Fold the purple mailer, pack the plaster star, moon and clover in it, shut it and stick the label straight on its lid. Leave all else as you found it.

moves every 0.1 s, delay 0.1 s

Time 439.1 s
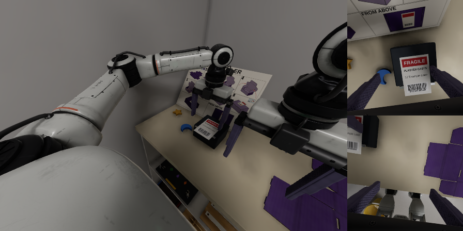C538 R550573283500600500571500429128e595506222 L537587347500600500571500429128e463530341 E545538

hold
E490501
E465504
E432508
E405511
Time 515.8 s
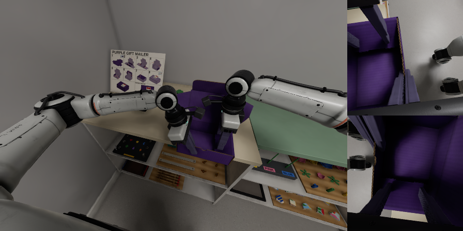C542 R551608323505600500528499596070e601540270 L523610311540591488472500404002e422554310 E515542

R503523499500500501500
R503514499
R504507499
R509503498
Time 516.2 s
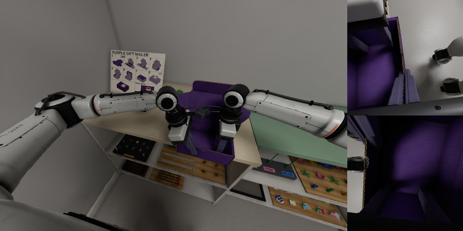C542 R551617323503600499528500596070e602545270 L523610311540591488472500404002e422554310 E515542

R515501496
R519501494
R522502493
R524503493
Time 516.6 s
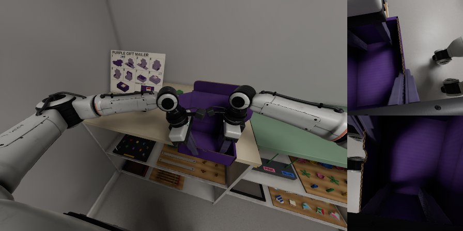C542 R554617322502600500528500596070e605545267 L524610311541590487471500404002e422554310 E515542

R522504494
R516503496
hold
hold
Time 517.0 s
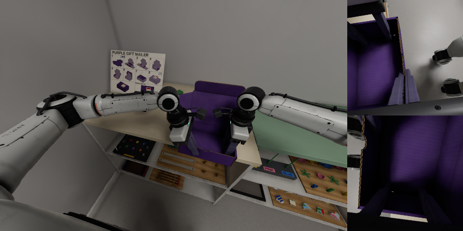C542 R560617320501600500529500596070e609545264 L525610310541590487470500404002e423554310 E515542

hold
R501501500500497497500
R494498502501497495500
R493490503506496491500
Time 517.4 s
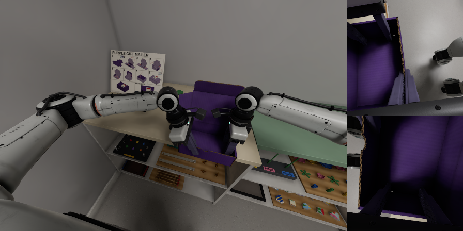C542 R559617320504600500529499596070e608545265 L524610311541590487471500404002e422554310 E515542

R496481502513495487500e497481504
R500475502521495487500
R501473502527496489500
R502475501528499491500
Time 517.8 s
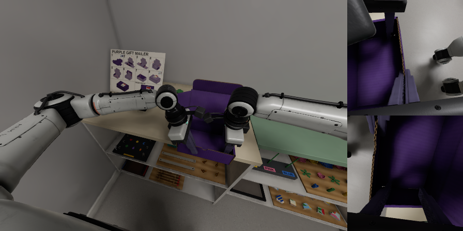C542 R558608322520595525521471593070e607538266 L523609311541591488472500404002e422554310 E515542

R503481499524504493500
R506489498514514495500
R508498498503520498500
R506507499493514502500
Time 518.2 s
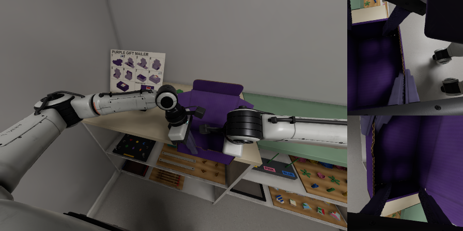C542 R559601321533582547528444578070e608536265 L523609311540591488472500404002e422554310 E515542

R504513499487504505500
R503514500489500505500
R503512500493500503500
R503515500494500502500
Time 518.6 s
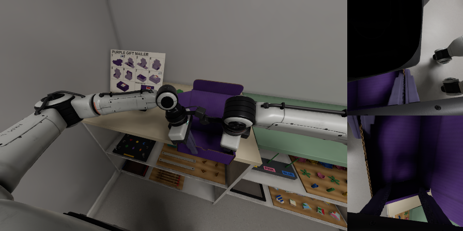C541 R559604322531589534537455582071e606538267 L523609312540591488472500404002e422554311 E515542

R503517500494500502500
R503517500
hold
hold
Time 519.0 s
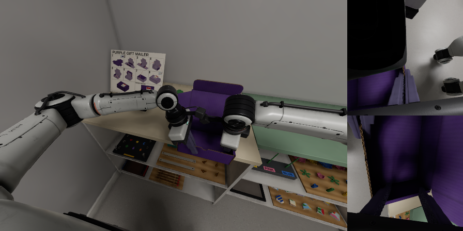C541 R560604322531589533537456582071e606538267 L524609312541591489472501404002e422554311 E515542

R500503500499500501500
R497487499501500499500
R493467499501501500500e494479503
R493454497500499502500e498475499
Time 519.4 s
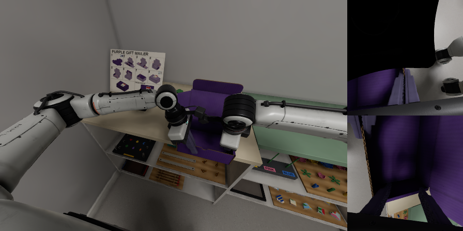C542 R558599321533588535536454581070e605536267 L523609312541591488472500404002e421554310 E515542

R506458486498492507500e523483478
R522469473496486512500e546492454 L502500502
R531479466494486512500 L507500511500502500500
R534486463493490509500 L512500521500503500500
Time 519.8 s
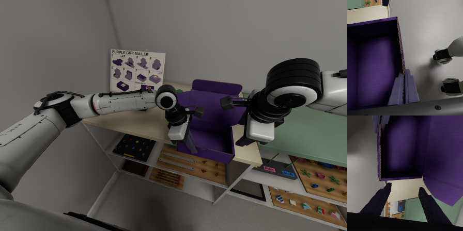C542 R564583313517592536530460587070e615529257 L523609313540591488472500404002e421554310 E515542

R535493462491494506500 L514500526500503500500
R537499460490497504500 L515500527501503500500
R538501459489499503500 L514500527501503500500
R535501462490500503500 L514500527501503500500
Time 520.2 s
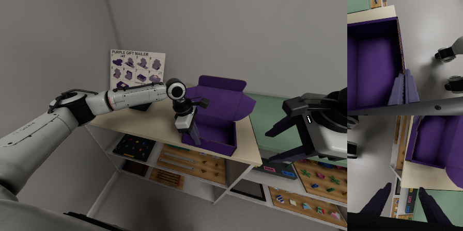C542 R579580296506597525525474593070e630531234 L530609324539591485467499406002e430554312 E515542

R522501477493500501500 L514500527501503500500
R507500492497500500500 L513500525501503499500
R500500500 L508500515
R500500501
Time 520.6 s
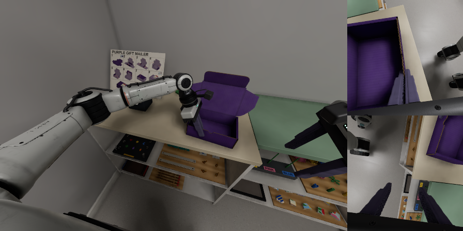C542 R587580288504598517525482595070e633533222 L535609334539591483462499408002e441553313 E515542

hold
hold
L500500500500500500540
L500500500500500500540
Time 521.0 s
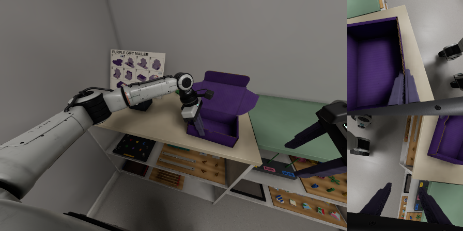C542 R587580288504598517525482595070e633533223 L535609335539591484462500407002e441553313 E515542

L500499500500500500540
L500500500500500500540
L500500500500500500540
L500500500500500500528
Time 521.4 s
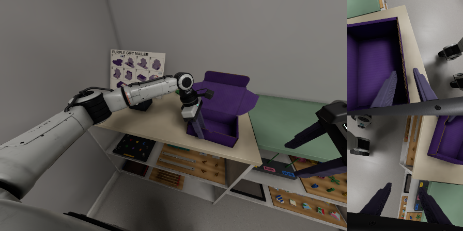C542 R587580288505598517526482595070e633533223 L535609335539591484462500407042e442553313 E515542

L500500500
hold
hold
hold
L499497501
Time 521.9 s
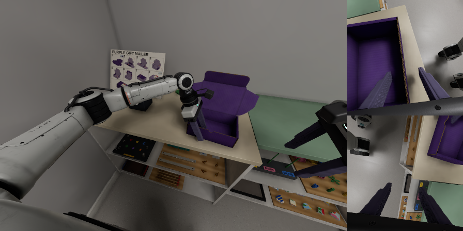C542 R587580288505598517525482595070e633533223 L535609335539591484462500407070e442553313 E515542

L492483503e494489502
L485468507501500500500e488480503
L479464512502503501500
L476469517505507504500
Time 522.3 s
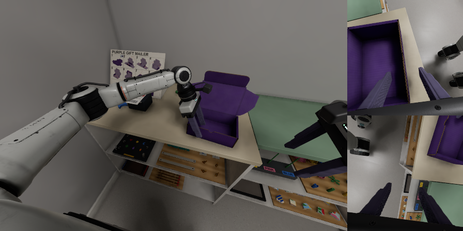C542 R587580288504598517525482595070e633533223 L532602336539591485462500407070e439549314 E515542

L470480527510513508500
L464490537515518511500
L460494541517521512500
L459494542517521512500
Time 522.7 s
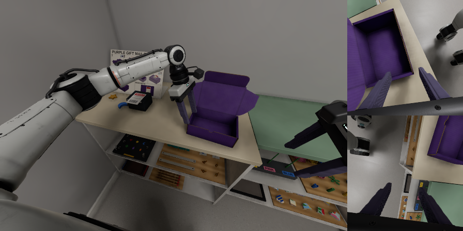C542 R587580288505598517526482595070e633533223 L519592348527596492445508417070e438540314 E515542

L460494542517521512500e494484499
Re500497499 L460495542518522513500
L460494542518522513500
L461494542518522512500
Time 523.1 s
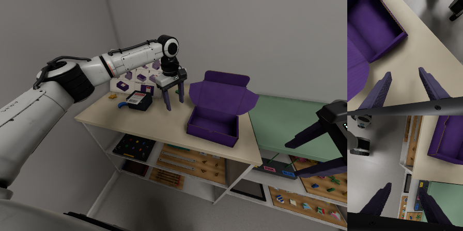C542 R587580288504598517526482595070e633532223 L501590367509599512419514443070e435534314 E515542

L460495541518522512500
L460494542518521512500
L461494542518521512500
L464494538517520512500
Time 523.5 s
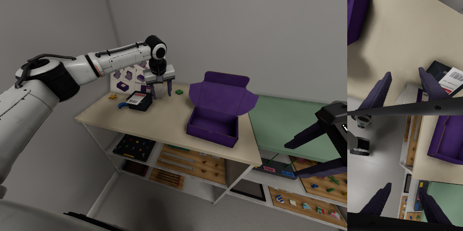C542 R587581288505598517525482595070e633532222 L483588385499593537403509476070e426532313 E515542

L477497523510512507500
L493499507503504502500
hold
L501500500
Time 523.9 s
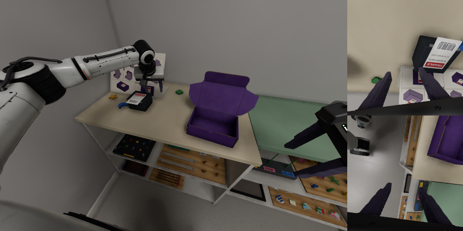C542 R587581288505598517526482595070e634532222 L473586396498586551400500496070e419533311 E515542

L500500500 B501500500
B508500497
B521500491
B536500485
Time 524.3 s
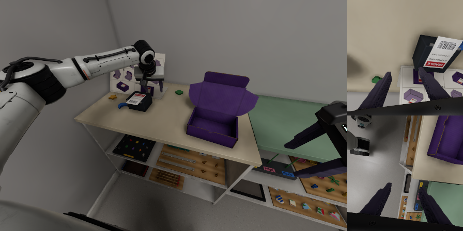C541 R587581288505598517525482595070e634532223 L473586396498586552400500496070e419533311 E515542

B548499481
B556499478
R501501500 B558499477
L501500500 B555499478
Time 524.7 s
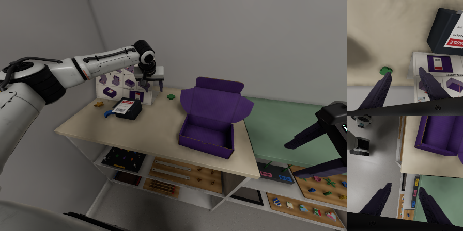C542 R587581288505598517525482595070e634532222 L473586396498586551400500496070e419533311 E515542

B548499481
R499499499 L499499499 B537499485
R499499499 B524499490
L499498499501500500500 B510500496
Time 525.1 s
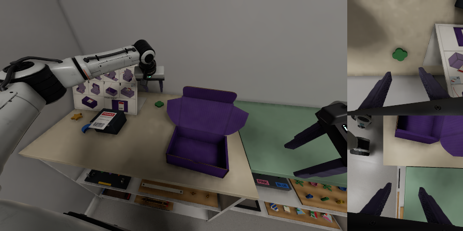C542 R587581288504599517526483595070e633532222 L473586395498586551400500496070e419533310 E515542

hold
hold
L500500499
hold
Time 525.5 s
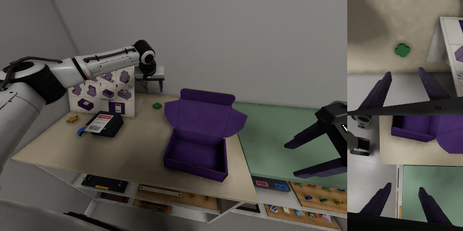C541 R587581288505598517525482595070e634532223 L473586396498586552400500496070e419533311 E515542

hold
hold
L501520504495499500521
L501541508490499499500
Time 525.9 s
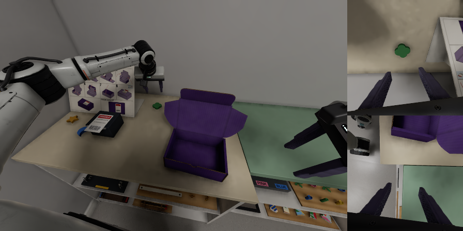C542 R587581288505598517525482595070e633532222 L473586396498586552400500496070e419533311 E515542

L501548509490499499500
L501543508492499500500
L501536506495499500500
L500529506
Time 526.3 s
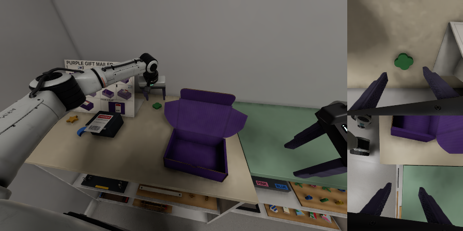C542 R587581288505598517526482595070e634532222 L473605399498592539400500494091e429541313 E515542

L500516504
L500504501
hold
hold
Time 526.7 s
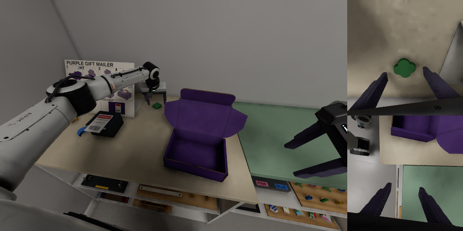C542 R587581288505598517525482595070e633532222 L474612401498593537400500494091e433545314 E515542

L500509500
L500516500
L500512500
L500503500
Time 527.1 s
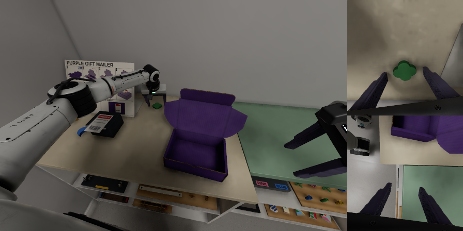C542 R587581288505598517525482595070e633532222 L473616401498593537400500494091e433547314 E515542

hold
L500500500
L500500500500500500496
L500500500
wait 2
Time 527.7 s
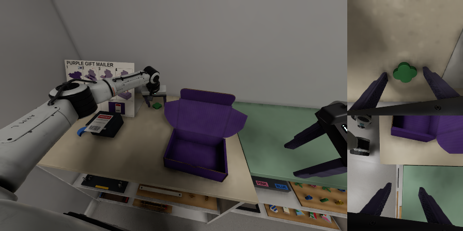C542 R587581288505598517526482595070e633532222 L473617401497593538400500494091e433547314 E515542

hold
L500500500500500500496
hold
L500500500500500500496
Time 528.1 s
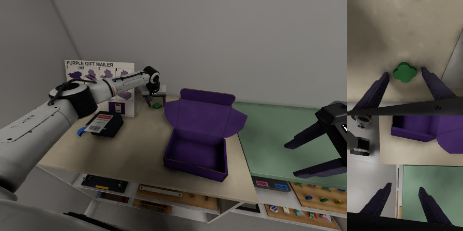C542 R587581288505598517526482595070e633532222 L473617401497593538400500494083e433547313 E515542

hold
L500500500500500500496
hold
L500500500500500500496
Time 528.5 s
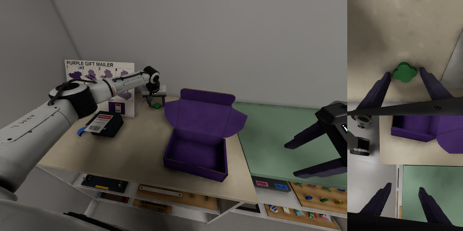C542 R587581288505598517526482595070e633532222 L473617401497593538400500494075e433547313 E515542

hold
L500500500500500500496
hold
L500500500500500500496
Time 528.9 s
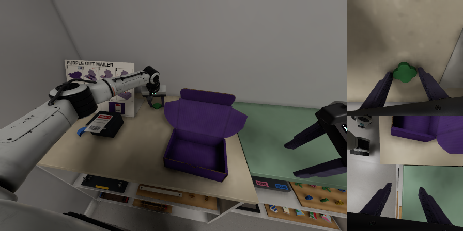C542 R587581288505598517526482595070e633532222 L473617401497593538400500494067e433547313 E515542

hold
L500500500500500500496
hold
L500500500500500500496
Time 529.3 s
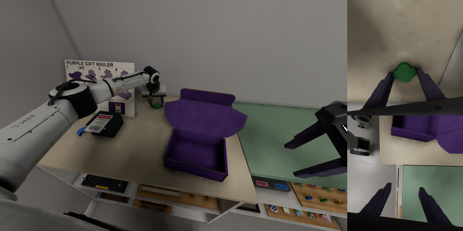C542 R587581288505598517526482595070e633532222 L473617401497593538400500494060e433547313 E515542

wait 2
L500498500
L500487498
L500473496e493483501
L501460494
L501452491
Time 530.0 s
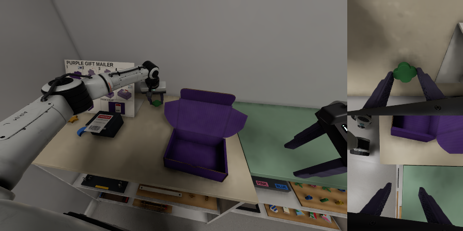C542 R587581288505598517526482595070e633532222 L473609400497592538400500494060e431544314 E515542

L501455483499501500500
L501463474499502500500
L501475463500503500500
L502485453500504500500
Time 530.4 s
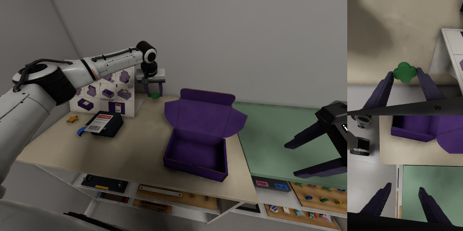C542 R587581288504598517526482595070e633532222 L474590390498592538400500496060e424535312 E515542

L502490447499504500500e469494489
L502491445498504500500e472492488
L502492445498505500500
L502493445499505500500
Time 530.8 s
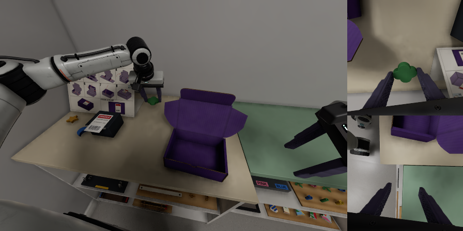C542 R587581288504598517526483595070e633532222 L475585367501592538400500502060e410532307 E515542

L503492446499504500500
L505492447498504500500
L512496452498505500500
L522500459499505500500
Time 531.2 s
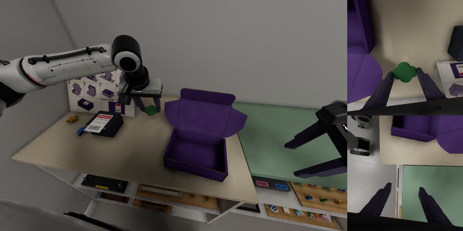C542 R587581288504598517526482595070e633532222 L477582344504592538400500509060e402530303 E515542

L535505468499504500500
L545509475499504500500e539496518
L550511479500505500500e544495517
L551511480500505500500
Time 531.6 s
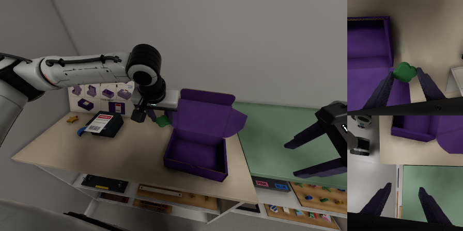C542 R587581288505598517525482595070e633532222 L493585331505593537401500516060e412530308 E515542

L550511480500505499500
L550511481500505499500
L550511481500505499500
L547511481500504499500
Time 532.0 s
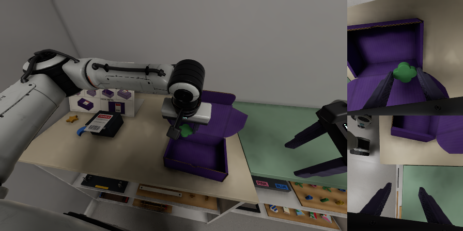C542 R587580288505598517526482595070e633532223 L512588323508593537402499522060e434529313 E515542

L528507488
L509502497500501500500
hold
L499499500
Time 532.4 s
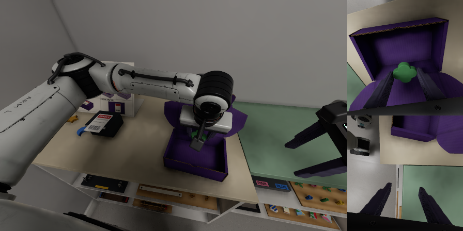C542 R587580288505598517525482595070e633532223 L525591318509593536403500526060e447530314 E515542

hold
hold
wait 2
L499499500
hold
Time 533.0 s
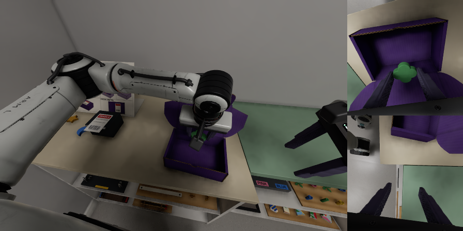C542 R587580288505598517526482595070e633532222 L525591318509593536403500526060e447530314 E515542

hold
hold
L500516500
L500531500
L500537500
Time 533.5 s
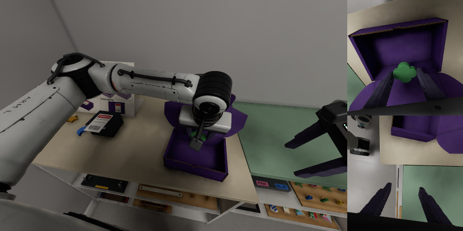C542 R587580288505598517526482595070e633532223 L525594318509593536403499526060e446532314 E515542

L500535500
L501530500
L500525500
L500520500
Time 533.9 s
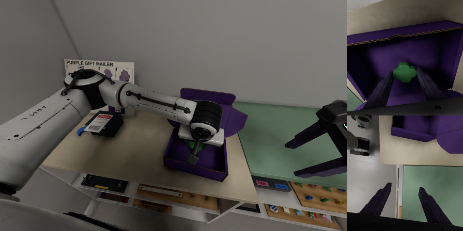C542 R587580288505598517526482595070e633532222 L525609318509593536403499526060e447540314 E515542

L500515499
L500507499
L500502500
hold
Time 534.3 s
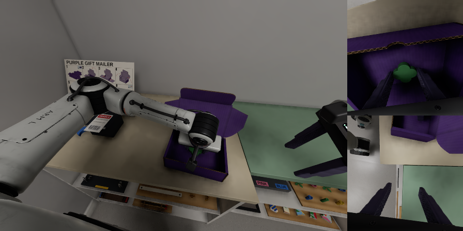C542 R587580288505598517526482595070e633532222 L525615318509593536403500526060e447543314 E515542

hold
L500500500500500500513
hold
hold
hold
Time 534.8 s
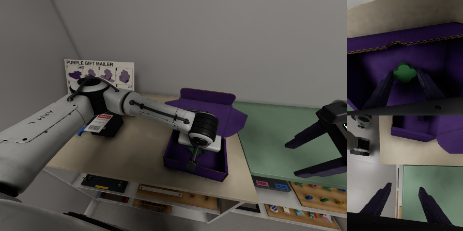C542 R587580288505598517526482595070e633532223 L525616318509593536403500526065e447544314 E515542

hold
hold
L500497500
L500483500
L499466500e498479501
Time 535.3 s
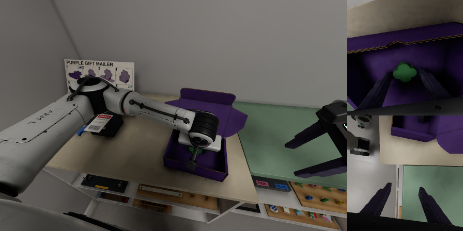C542 R587580288505598517525482595070e633532222 L525614318509593536403500526073e447543314 E515542

L497455500e496472500
L492454502500499500500
L476467507499496500500
L459481512498493500500
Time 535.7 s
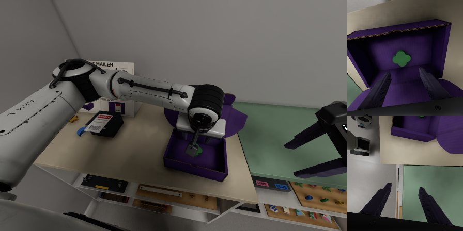C542 R587581288504598517526482595070e633532222 L522596319509593536403500525073e444533314 E515542

L449490515498492500500
L447493515498491500500
L447494515498491500500
L446494515499491500500
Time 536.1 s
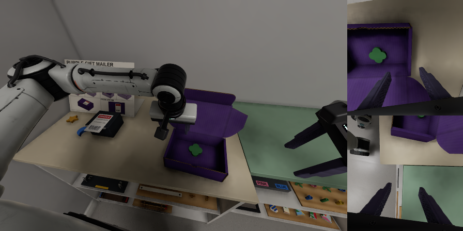C542 R587580288504598517526482595070e633532222 L500591325506594534401501512073e425531312 E515542

L446494515499491500500
L446494515498491500500e456498478
L446494515498491500500e458498475
L446494515498491500500e461499473
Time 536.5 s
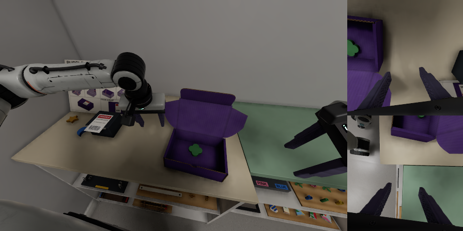C542 R587581288504598517525482595070e633532222 L476589332502594533400503499073e403532304 E515542

L446494515498491501500e465502473
L446494515498491501500
L446494515499491500500
L446496516499491500500
